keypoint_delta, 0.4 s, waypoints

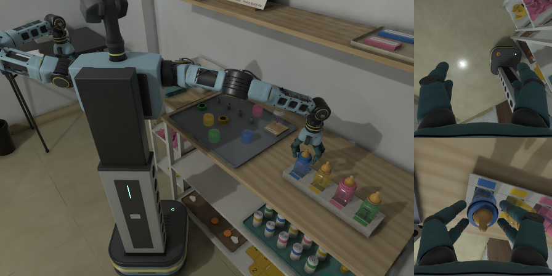R 399 765 846, 0 100 0, 82 0 -57, 55, tips 19 -35 131, 19 36 131, -19 35 131, -19 -35 131. L -677 603 1303, 0 100 0, 100 0 0, 112, tips 19 66 131, 19 -66 131, -19 -66 131, -19 66 131. Base. Camera 893, 0 62 78, 100 0 0

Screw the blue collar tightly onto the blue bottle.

R500500500486500433513500568t500499500i500500500m500501500r500499500 L500500500 B500500500
